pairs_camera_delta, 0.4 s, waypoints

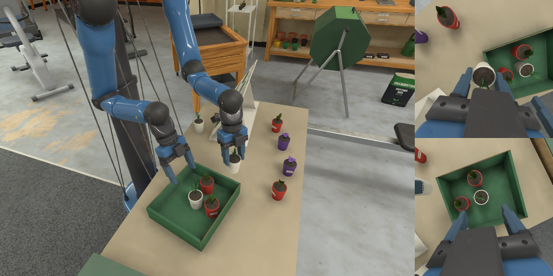R -85 118 798, 31 86 41, -65 50 -57, 78. L 95 73 839, 11 84 53, -89 32 -34, 52. Base. Camera 1573, -3 -76 -65

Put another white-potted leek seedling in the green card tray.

R: position x=+0 y=+0 z=+0 rotation rx=+0.0 ry=+0.0 rz=+0.0 | L: position x=-42 y=+58 z=-23 rotation rx=-0.3 ry=+0.0 rz=+0.1 grip=-2 | base forward=+0 left=+0 turn_left=+0.0
